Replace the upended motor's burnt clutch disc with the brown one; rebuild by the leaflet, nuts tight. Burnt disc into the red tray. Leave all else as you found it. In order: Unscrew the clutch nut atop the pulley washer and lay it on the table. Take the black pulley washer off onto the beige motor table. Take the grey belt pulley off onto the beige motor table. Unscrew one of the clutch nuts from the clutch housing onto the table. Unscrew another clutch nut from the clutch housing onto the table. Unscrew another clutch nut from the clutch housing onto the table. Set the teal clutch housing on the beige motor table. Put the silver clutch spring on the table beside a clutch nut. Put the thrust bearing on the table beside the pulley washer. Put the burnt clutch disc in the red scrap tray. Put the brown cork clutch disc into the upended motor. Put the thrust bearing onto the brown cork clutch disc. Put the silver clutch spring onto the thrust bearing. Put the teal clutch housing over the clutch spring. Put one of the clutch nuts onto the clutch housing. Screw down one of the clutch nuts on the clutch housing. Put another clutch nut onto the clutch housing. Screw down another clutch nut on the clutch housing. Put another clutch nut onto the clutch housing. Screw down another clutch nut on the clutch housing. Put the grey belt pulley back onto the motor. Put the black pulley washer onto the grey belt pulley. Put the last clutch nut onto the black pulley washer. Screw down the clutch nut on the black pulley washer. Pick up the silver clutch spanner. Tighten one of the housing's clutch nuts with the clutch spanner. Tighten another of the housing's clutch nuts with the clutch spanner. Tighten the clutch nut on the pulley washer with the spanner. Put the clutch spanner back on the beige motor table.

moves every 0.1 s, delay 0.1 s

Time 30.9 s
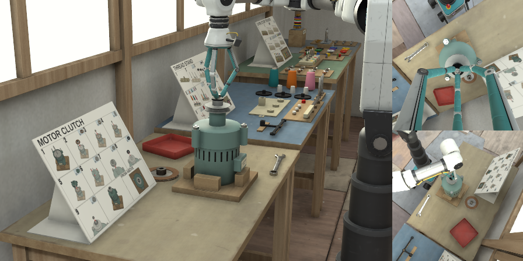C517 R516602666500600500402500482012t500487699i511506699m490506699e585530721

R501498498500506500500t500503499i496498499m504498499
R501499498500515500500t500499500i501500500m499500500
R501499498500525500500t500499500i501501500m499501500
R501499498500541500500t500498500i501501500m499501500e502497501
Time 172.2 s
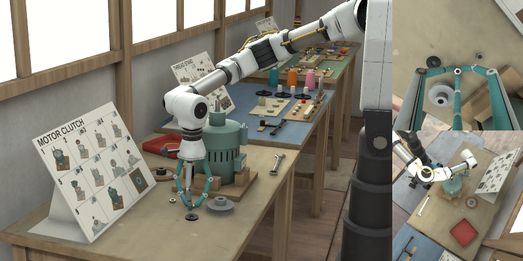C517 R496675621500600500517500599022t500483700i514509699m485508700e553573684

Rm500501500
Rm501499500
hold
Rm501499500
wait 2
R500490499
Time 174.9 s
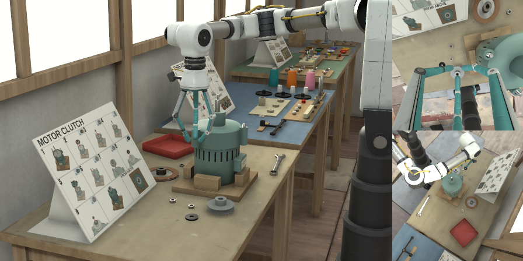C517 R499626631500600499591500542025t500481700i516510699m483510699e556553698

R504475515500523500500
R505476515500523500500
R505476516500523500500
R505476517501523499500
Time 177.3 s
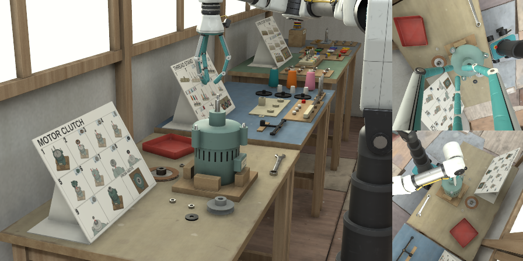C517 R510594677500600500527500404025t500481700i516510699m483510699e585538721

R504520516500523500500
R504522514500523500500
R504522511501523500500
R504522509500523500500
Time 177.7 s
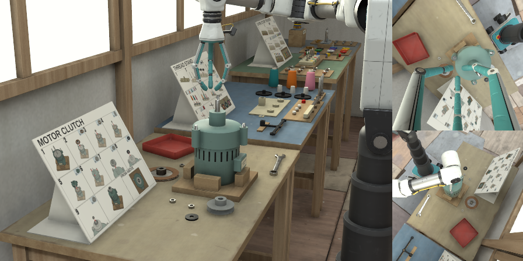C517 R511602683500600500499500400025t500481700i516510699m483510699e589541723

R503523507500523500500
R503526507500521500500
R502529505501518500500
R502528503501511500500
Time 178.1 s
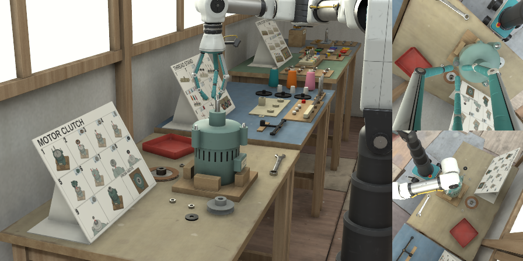C517 R512611686500600500472500404025t500481700i516510699m483510699e592544724

R501525500
R501516499500502501500
hold
hold
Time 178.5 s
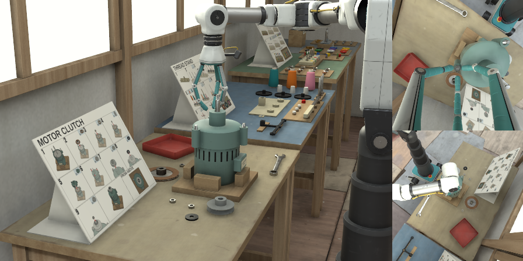C517 R513619687500600500465500406025t500481700i516510699m483510699e593548724

hold
R501504498
R501509499
R502512499
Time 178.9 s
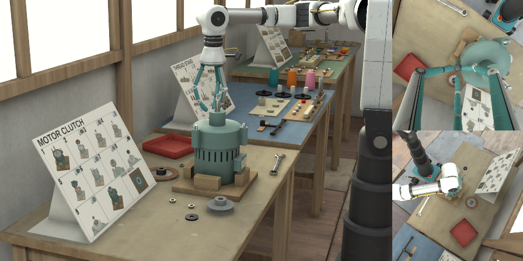C517 R513620687500600500464500407025t500481700i516510699m483510699e594548724

R501511499
R501507498
hold
hold
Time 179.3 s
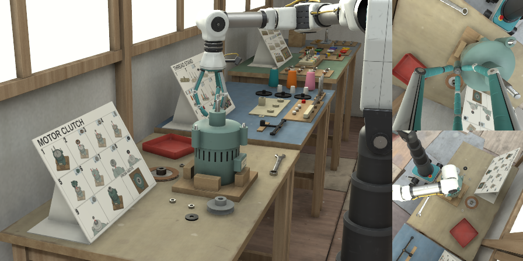C517 R513624687500600500465500407025t500481700i516510699m483510699e594549724

hold
Rt500503500i498499500m502499500
Rt500505500i496498500m504498500
Rt500505500m504498500
Rt500505500i496498500m504498500
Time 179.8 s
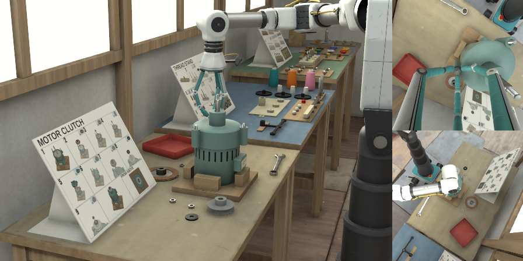C517 R513624687500600500465500406019t500485700i514508699m486508699e594550724

Rt500502500i496498500m504497500
Rt500500499i496498500m504497500
Rt500504499i498498499m502498499
Rt500509497i493496497m507496497
Rt500513496i488493495m512493495
Ri487492494m514492494
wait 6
R500498498500494500500
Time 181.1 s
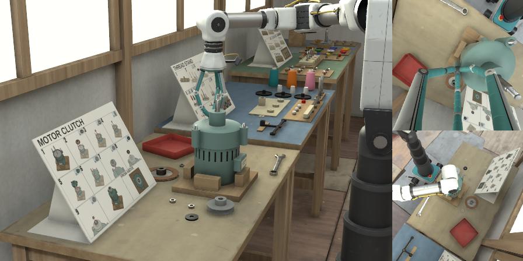C517 R513624687500600500465500407012t500487699i510506699m489506699e594550724

R500498498500486500500
R500498498500468500500e501495501
R500499498500451500500
R500498499500439500500
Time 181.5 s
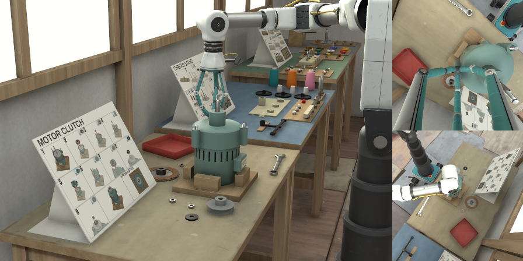C517 R513624687500600500481500402012t500487699i510506699m489506699e594549724

R500498499500434500500
R500498499500433500500
R501499498500433500500
R501499498500434500500
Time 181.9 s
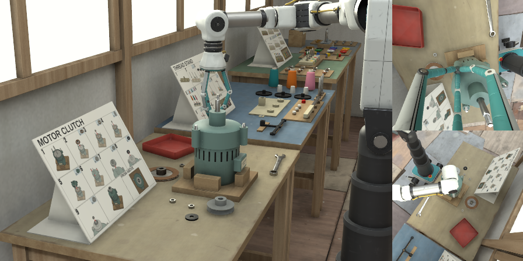C517 R513624687500600500555500416012t500488699i510507699m489506699e594548724

R501499498500434500500
R501499498500434501500e501495501
R501499498500433501500
R501498499500433500500
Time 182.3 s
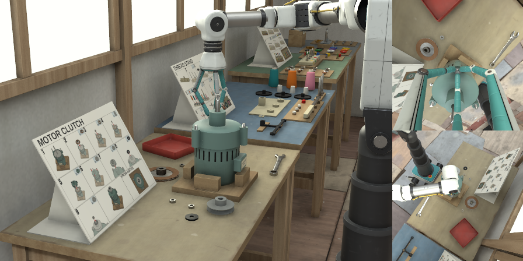C517 R513624687500600500598500482012t500488699i511507699m489506699e593547724

R501498499500433500500i488491495m513493495
R501499499500434500500
R501499499500434500500
R501499499500434500500
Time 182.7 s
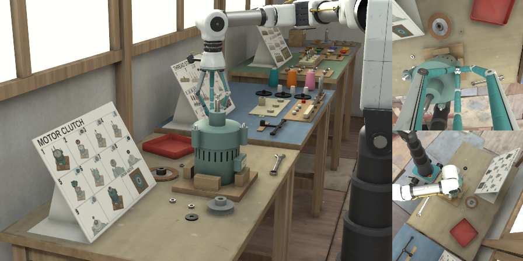C517 R513623687500600500580500560012t500488699i510507699m489506699e593546724

R501499499500433500500
R501499499500433500500e502497501
R501499499500433500500
R501498499500434500500
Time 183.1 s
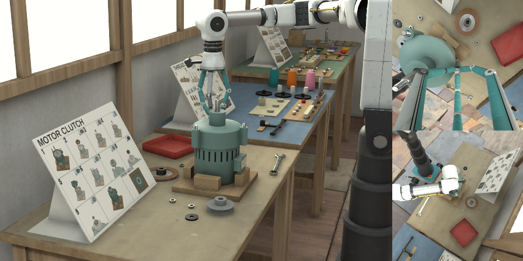C517 R513624687500600500511500599012t500488699i511506699m489506699e593546724

R501499499500434500500
R501499499500434500500
R501499499500433500500e501496501
R501499499500433500500
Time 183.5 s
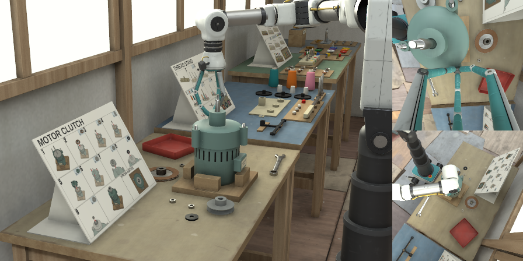C517 R513623687500600500444500583012t500488699i511506699m489506699e593545724

R501499499500437500500
R501499499500456500500
hold
R501499499500493500500
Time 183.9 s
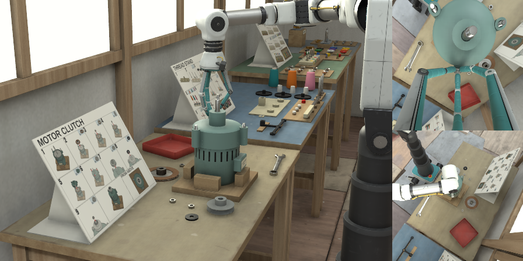C517 R513623687500600500401500513012t500488699i511506699m489506699e593544724

hold
hold
R501499499500503500500t500508497i491493496m510495496
R501499499500506500500t500503499i497498499m504498499
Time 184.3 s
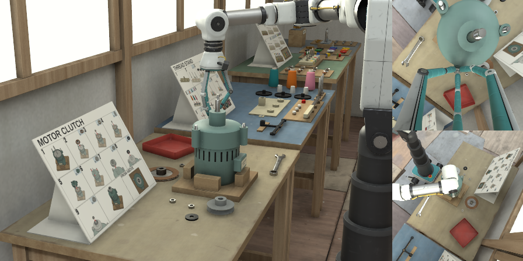C517 R513623687500600500400500507012t500488699i511506699m489506699e593544724

R501499499500515500500t500499500i501500500m499500500
R500499499500525500500t500498500i501500500m499500500
R500499499501540500500t500498500i501501500m498500500
R500499498501553500500t500498500i501501500m498501500
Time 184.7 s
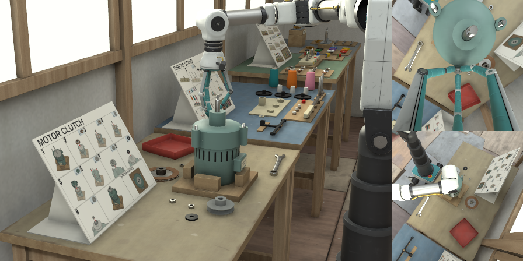C517 R513623687500600500403500523016t500486699i513507699m488508699e593544724

R501499498500560500500t500495500i503503500m496502500
R501499498500563500500t500495500i504503500m496502500e503501501
R501499499500563500500i503502500
R501499499500564500500t500499500
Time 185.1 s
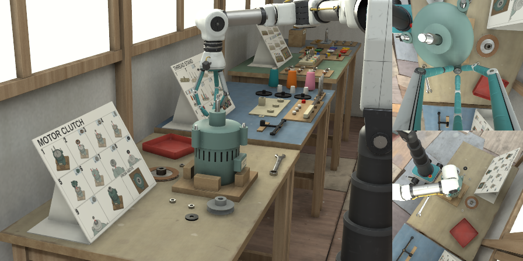C517 R513623687500600500431500573022t500482699i515509699m485509699e593545724

R500499499500564500500m499500500
R501499499500564500500
R501499499501563500500e502499501
R501499498501563500500
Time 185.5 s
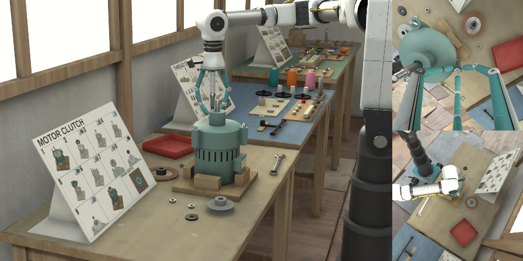C517 R513623687500600499513500599027t500480699i517510699m483510700e593546724

R501499498500563500500
R500498498500564500500
R501499499500564500500
R501499499501564500500
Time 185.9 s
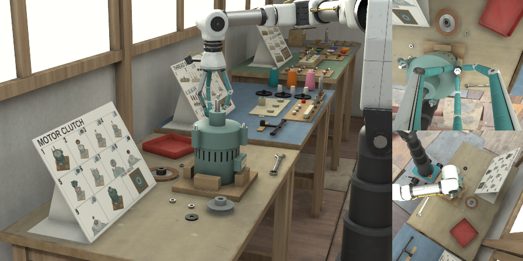C517 R513623687500600499579500562027t500480699i517510699m483510700e594546724

R501500499500563500500
R500499499500563500500
R500499499500564500500e500499500
R501499498501564500500
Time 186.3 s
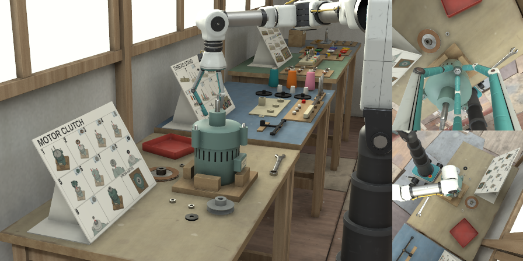C517 R513623687500600499599500488027t500480699i517510699m483510700e594547724

R501499498501564500500
R501498498500563500500
R500499499500563500500
R500499499500563500500
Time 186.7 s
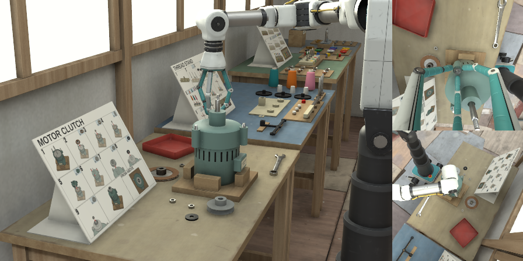C517 R513623687500600500562500422027t500480699i517510699m483510700e594547724

R501499499500564500500
R501499498500564500500
R501499499500564500500
R501499498500560500500e501501500
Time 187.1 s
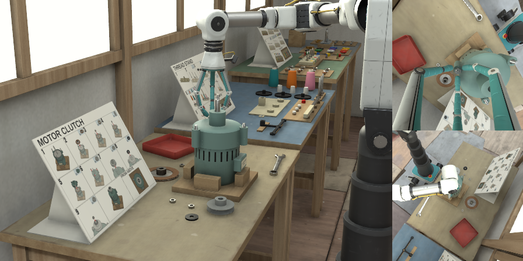C517 R513623687500600500489500401027t500480699i517510699m483510700e594549724

R501499498500542500500
hold
R501499499
R500499499500501500500
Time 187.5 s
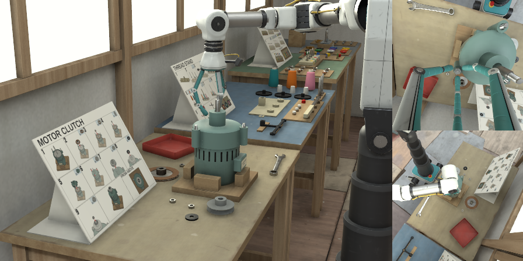C517 R513623687500600500438500422027t500480699i517510699m483510700e594549724

hold
Rt500502500i498499500m503499500
R501499499500498500500t500504500i496498500m504498500
R501499499500494500500t500504500m504498500
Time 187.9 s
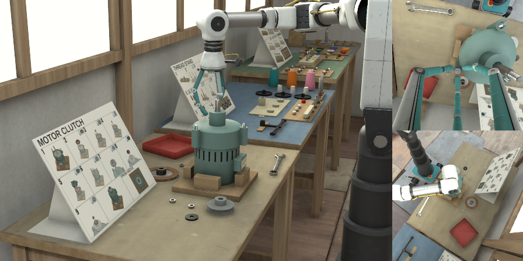C517 R513623687500600500437500422027t500480699i517510699m483510700e594549724

R501499499500485500500t500504500i496498500m504497500
R501499498500474500500t500504500i496497500m504497500
R501499498500460500500t500504500m504497500
R501499499500448500500t500504500i500499500m501500500
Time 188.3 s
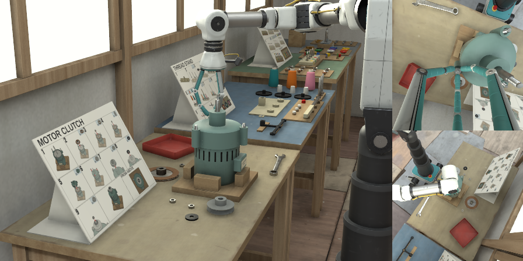C517 R513623687500600500450500413016t500486699i512508699m488507700e594549724

R501500499501440500500t500503499i496497498m506499498
R501500499501437500500t500507497i491494496m512496495
R501500498500436500500t500510496i486491494m517492493e501496501
R501499499500436500500
